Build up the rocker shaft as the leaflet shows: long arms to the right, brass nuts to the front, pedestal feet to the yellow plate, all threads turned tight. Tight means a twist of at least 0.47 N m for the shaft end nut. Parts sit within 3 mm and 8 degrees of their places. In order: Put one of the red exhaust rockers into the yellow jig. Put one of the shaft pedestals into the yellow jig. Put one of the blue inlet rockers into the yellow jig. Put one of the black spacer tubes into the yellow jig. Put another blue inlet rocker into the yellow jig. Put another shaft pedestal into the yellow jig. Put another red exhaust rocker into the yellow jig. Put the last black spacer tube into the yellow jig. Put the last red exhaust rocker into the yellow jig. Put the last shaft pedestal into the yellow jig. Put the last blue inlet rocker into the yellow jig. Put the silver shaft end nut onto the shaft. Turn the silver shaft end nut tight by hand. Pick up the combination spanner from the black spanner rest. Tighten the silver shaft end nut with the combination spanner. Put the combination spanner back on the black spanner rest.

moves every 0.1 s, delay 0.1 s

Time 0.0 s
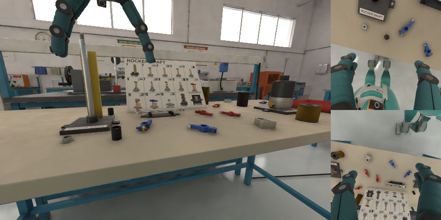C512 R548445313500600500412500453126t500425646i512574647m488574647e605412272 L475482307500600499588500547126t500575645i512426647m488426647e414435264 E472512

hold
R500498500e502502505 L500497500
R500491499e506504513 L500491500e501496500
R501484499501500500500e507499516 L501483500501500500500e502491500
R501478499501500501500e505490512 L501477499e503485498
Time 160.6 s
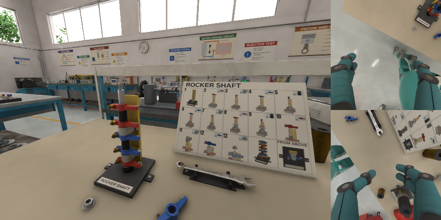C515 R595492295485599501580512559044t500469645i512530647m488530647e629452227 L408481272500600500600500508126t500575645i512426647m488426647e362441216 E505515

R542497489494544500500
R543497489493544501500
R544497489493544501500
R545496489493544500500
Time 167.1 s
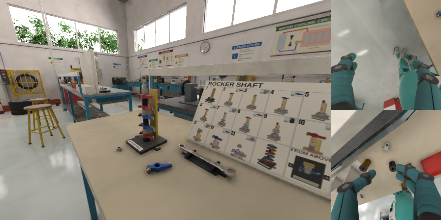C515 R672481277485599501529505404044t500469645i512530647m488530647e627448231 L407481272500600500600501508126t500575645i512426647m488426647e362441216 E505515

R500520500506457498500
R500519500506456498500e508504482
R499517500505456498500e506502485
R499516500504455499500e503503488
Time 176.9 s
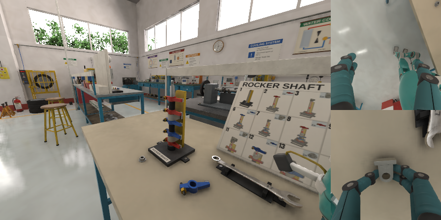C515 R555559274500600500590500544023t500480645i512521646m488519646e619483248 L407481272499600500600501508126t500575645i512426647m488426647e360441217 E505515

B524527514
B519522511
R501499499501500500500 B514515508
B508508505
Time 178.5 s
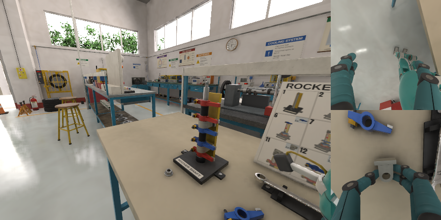C515 R555559274500600500590500544023t500480645i512521646m488519646e621483245 L408481272499600500600501508126t500575645i512426647m488426647e362441216 E505515

R500502499
R500502500
R500502500
R500502500
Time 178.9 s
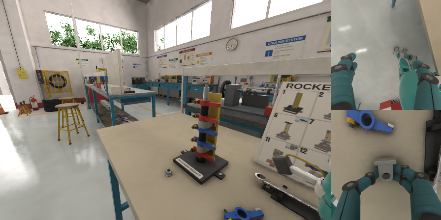C515 R555560274500600500590500544023t500480645i512521646m488519646e621484245 L408481272499600500600501508126t500575645i512426647m488426647e362441216 E505515

R500502500
R500502500
R500502500
hold
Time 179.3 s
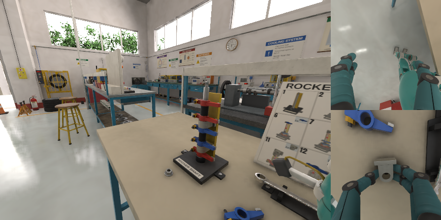C515 R555561274500600500590500544023t500480645i512521646m488519646e621484245 L408481272499600500600501508126t500575645i512426647m488426647e362441216 E505515

R500500500
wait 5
Rt500512496i500489497m500490497
Rt500502500i500498500m500498500
R500500500499500500500t500499500i500501500m500501500
Rt500498500i500503500m500502500
Rt500497500i500504500m500503500
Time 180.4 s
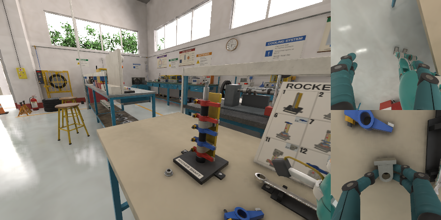C515 R555561274500600500590500544027t500477645i512523647m488521647e621484245 L407481272499600500600501508126t500575645i512426647m488426647e362441216 E505515

Rt500495500i500506500m500507500
Rt500494500i500504500
Rt500496500
Ri500501500
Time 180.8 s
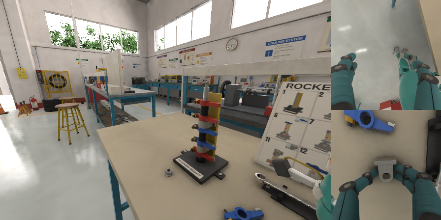C515 R555561274500600500590500544039t500472645i512527647m488528647e621484246 L408481272499600500600501508126t500575645i512426647m488426647e362441216 E505515

hold
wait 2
R500493500t500497500i500502500m500502500
R500487500500498500500
R500488500501486500500t500498500i500502500
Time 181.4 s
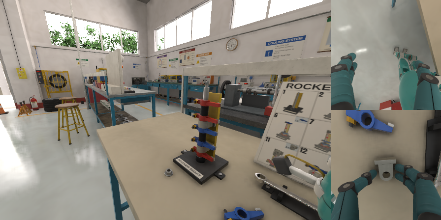C515 R555558274500600500589500545042t500470645i512529647m488529647e621483245 L407481272499600500600501508126t500575645i512426647m488426647e362441216 E505515

R500493500502473501500
R501495500502464501500
R501495500502459500500
R500496500503457499500
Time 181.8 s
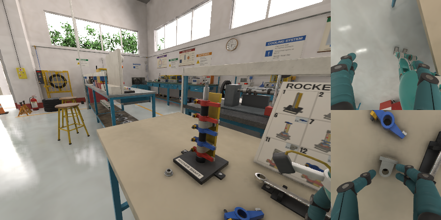C515 R555556274499600502557499582044t500469645i512530647m488530647e622479245 L407481272499600500600501508126t500575645i512426647m488426647e362441216 E505515

R500497500503456499500
R500496500503456499500e502489499
R500496500503457499500e502488499
R500497500503456498500
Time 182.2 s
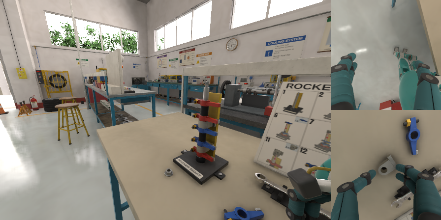C515 R555554274497600506494494600044t500469645i512530647m488530647e623475244 L408481272499600500600501508126t500575645i512426647m488426647e362441216 E505515

R501497500503456498500
R500496500504456498500
R500496499504456497500
R500497499504457497500
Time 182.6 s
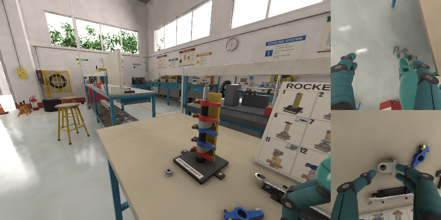C515 R555553274496599509434490574044t500469645i512530647m488530647e624473243 L408481272499600500600501508126t500575645i512426647m488426647e362441216 E505515

R500497500504457497500
R501497500505457496500
R500496500505457496500e501490499
R500496499504457495500e500489500
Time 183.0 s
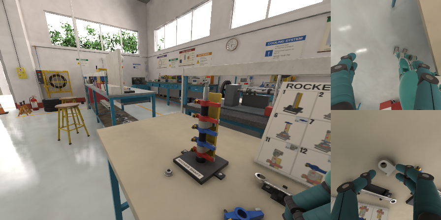C515 R555551274494599513402492518044t500469645i512530647m488530647e624469242 L407481272499600500600501508126t500575645i512426647m488426647e362441216 E505515

R500496500504459495500
R500496500504465496500
R501497499503473497500
R500497500503481498500
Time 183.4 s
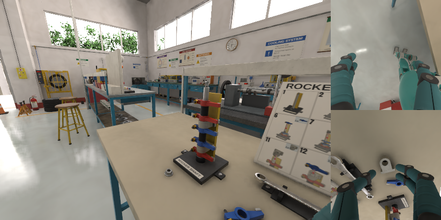C515 R555549274493599515406498466044t500469645i512530647m488530647e625466241 L408481272499600500600501508126t500575645i512426647m488426647e362441216 E505515

R500498500502489498500
R500499500501495499500
hold
hold
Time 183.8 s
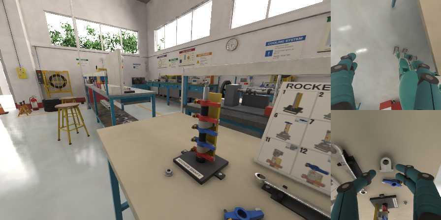C515 R555549274492598516410500456044t500469645i512530647m488530647e625466241 L408481272499600500600501508126t500575645i512426647m488426647e362441216 E505515

R501505500
R501511500499500500500
R500517499499499500500
R500521499
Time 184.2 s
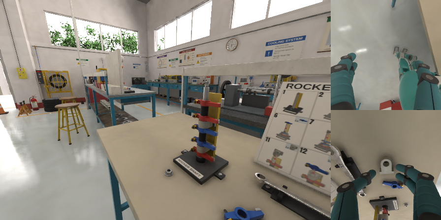C515 R555553274492599515410500455044t500469645i512530647m488530647e625468242 L407481272499600500600501508126t500575645i512426647m488426647e362441216 E505515

R500519500
R500515500
R500510500
R500506499
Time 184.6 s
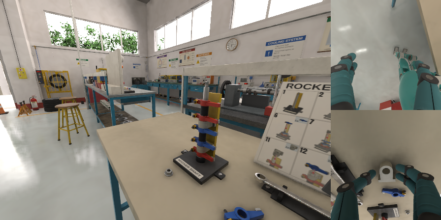C515 R555560274492599515411500455044t500469645i512530647m488530647e624473243 L407481272499600500600501508126t500575645i512426647m488426647e362441216 E505515

R500503500
R500501500
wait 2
Rt500505500i500495500m500494500
hold
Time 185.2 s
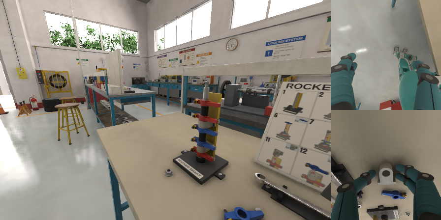C515 R555561274492599515411500455043t500469645i512530647m488530647e624473243 L407481272499600500600501508126t500575645i512426647m488426647e362441216 E505515

Ri500495500
Rt500505500i500495500m500494500
Rt500505500i500495500m500494500
Ri500495500m500494500
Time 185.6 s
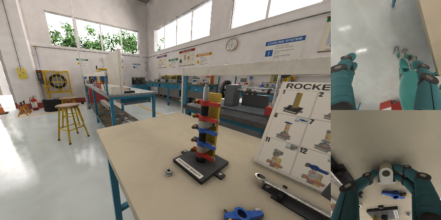C515 R555561274492599515411500455031t500475645i512524647m488523647e624473243 L407481272499600500600501508126t500575645i512426647m488426647e362441216 E505515

Rt500505500i500495500m500497500
Rt500499500i500495500m500499499
Rt500501500i500499500m500497499
Rt500509497i500494498m500491497
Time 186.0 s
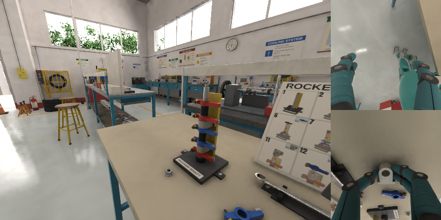C515 R555561274492599515411500455027t500476646i512519647m488521647e624473243 L408481272499600500600501508126t500575645i512426647m488426647e362441216 E505515

Rt500517494i500489496m500486496
Rt500517494
R500498500i500489496m500487496
R500496500
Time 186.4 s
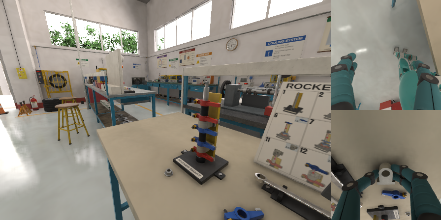C515 R555561274492599515411500455024t500478645i512519647m488520647e624473243 L408481272499600500600501508126t500575645i512426647m488426647e362441216 E505515

R500492500
R500488500
R500487500
R500488500t500516494i500488496m500486495
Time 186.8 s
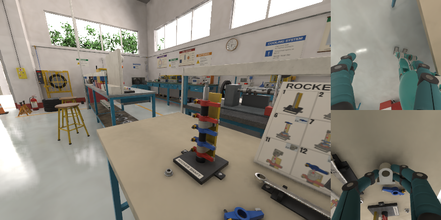C515 R555556274492599515411500455024t500478645i512519646m488520647e625470242 L408481272499600500600501508126t500575645i512426647m488426647e362441216 E505515

R500491501t500518493i500487495m500484495
R500495500t500520492i500485495m500483494
Rt500521491i500484494m500482493
hold
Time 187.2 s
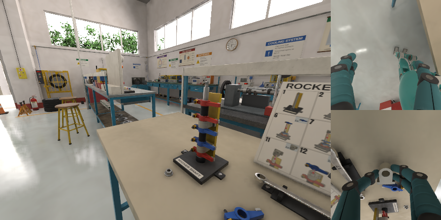C515 R555554274492599515411500455023t500479645i512518646m488520647e625469241 L407481272499600500600501508126t500575645i512426647m488426647e362441216 E505515

hold
R499495504500501500500
R497487508500503500500
R495475515499508500500e494485508
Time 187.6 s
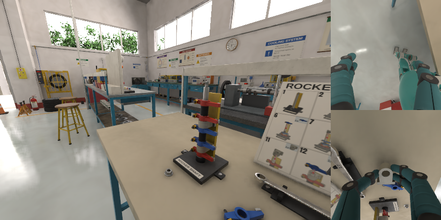C515 R555551275492599515410500457023t500479645i512518646m488520647e624468242 L408481272499600500600501508126t500575645i512426647m488426647e362441216 E505515

R493464523499514500500e491480512
R491455529499520500500e487478515
R490450531499524500500e484478517
R488448533499527500500e481478519
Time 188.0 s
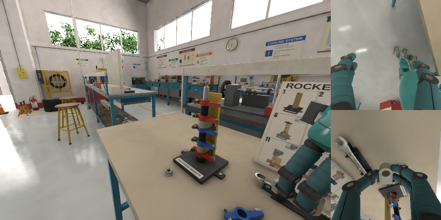C515 R551532287496599515401499484023t500479645i512518646m488520647e619458248 L408481272499600500600501508126t500575645i512426647m488426647e362441216 E505515

R488451534499529500500e477479521
R486453536500530499500
R485456537500530499500
R483460539501530500500
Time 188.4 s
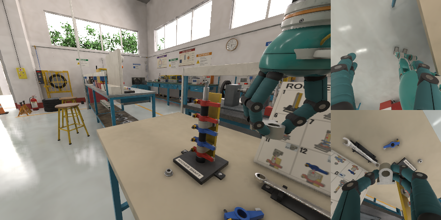C515 R546512302504599514404500528023t500479645i512518646m488520647e608450258 L408481272499600500600501508126t500575645i512426647m488426647e362441216 E505515

R480462541502530500500
R479465543502528499500
R477467545502526499500e452484522
R476469546503523499500
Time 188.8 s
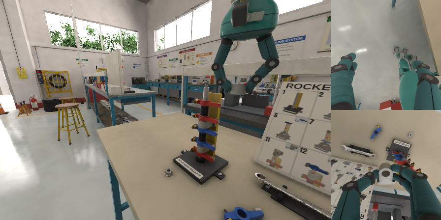C515 R538498318509599512421499562023t500479645i512518646m488520647e595445266 L408481272499600500600501508126t500575645i512426647m488426647e362441216 E505515

R477471545503519499500
R483481534502512499500
R490491521502506499500
R497497510
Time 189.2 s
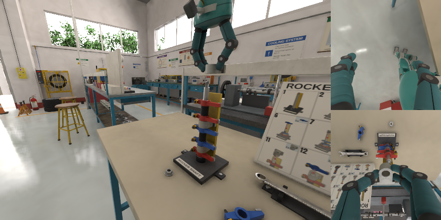C515 R529487335513598512439499579023t500479645i512518646m488520647e570441274 L408481272499600500600501508126t500575645i512426647m488426647e362441216 E505515

R500500504
R500502501
R499503500
R500503500
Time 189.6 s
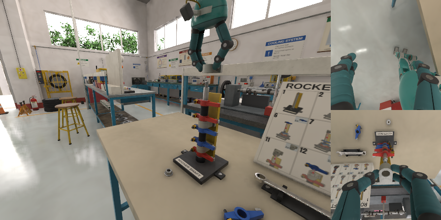C515 R528488336513598513439498579023t500479645i512518646m488520647e569441274 L408481272499600500600501508126t500575645i512426647m488426647e362441216 E505515

R501502500
R500501500
hold
hold
hold
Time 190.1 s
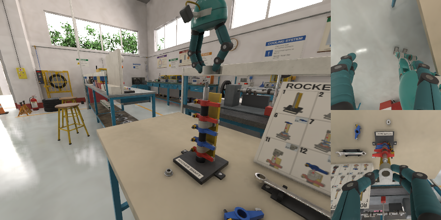C515 R529488337513598513439498579023t500479645i512518646m488520647e570442274 L407481272499600500600501508126t500575645i512426647m488426647e362441216 E505515

R500501500
R500503499
R500506499
R500510500
R500512500
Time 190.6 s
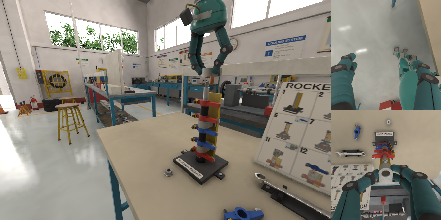C515 R529491336513598513439498580023t500479645i512518646m488520647e570443275 L407481272499600500600501508126t500575645i512426647m488426647e362441216 E505515

R500512500
R500509500
R500508500
R500507500
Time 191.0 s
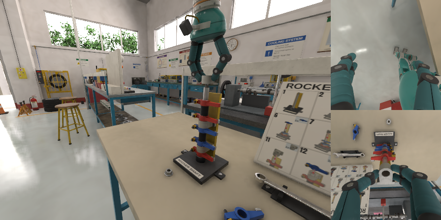C515 R529495336514598513439498580023t500479645i512518646m488520647e571445275 L408481272499600500600501508126t500575645i512426647m488426647e362441216 E505515

R500506500
R499505500
R499504500
R500505500
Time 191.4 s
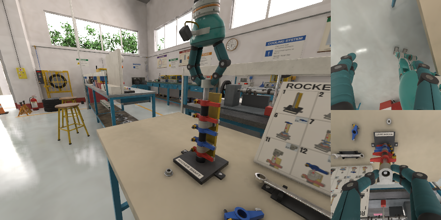C515 R528498336514598513439498580023t500479645i512518646m488520647e571446276 L407481272499600500600501508126t500575645i512426647m488426647e362441216 E505515

R500508500
R500511500
R500513500
R500513500
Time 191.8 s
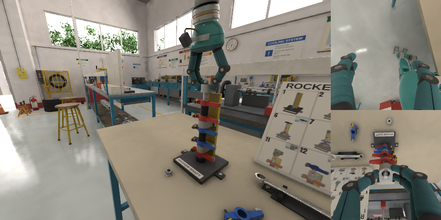C515 R529502336514598513439498580023t500479645i512518646m488520647e572449276 L408481272499600500600501508126t500575645i512426647m488426647e362441216 E505515

R499510500
R500507500
R500505500
R500503500
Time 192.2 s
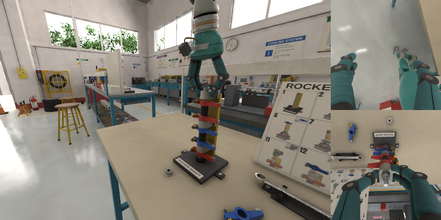C515 R528506336513598513439498580023t500479645i512518646m488520647e573451276 L408481272499600500600501508126t500575645i512426647m488426647e362441216 E505515

hold
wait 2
Rt500511496i500492497m500491497
Rt500499500i500499500m500499500
Rt500498500i500501500m500501500
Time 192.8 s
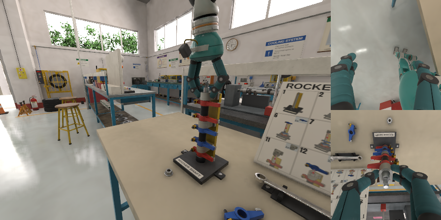C515 R528506336514598513439498580024t500478645i512519646m488520647e573451276 L407481272499600500600501508126t500575645i512426647m488426647e362441216 E505515

Rt500498500i500503500m500503500
Rt500498500i500504500m500504500
Rt500494500i500508500m500507500
hold
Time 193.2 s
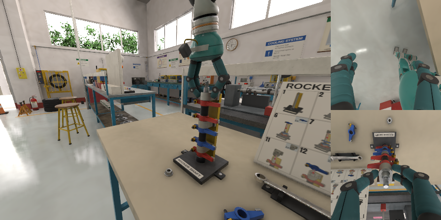C515 R528506336514598513439498580032t500474645i512523647m488524647e573451276 L407481272499600500600501508126t500575645i512426647m488426647e362441216 E505515

Rt500497500
hold
hold
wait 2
R499494499
